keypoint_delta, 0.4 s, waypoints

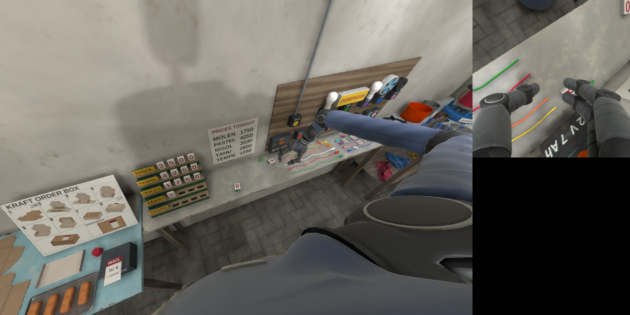R 326 811 676, -37 93 -2, -90 -35 26, 42, tips 0 -33 177, 15 31 178, -15 32 178. Base. Head -21 49. Camera 884, 0 75 66, 100 0 0

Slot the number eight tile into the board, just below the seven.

R581514564585496522582537483t500500500i500500500m500500500
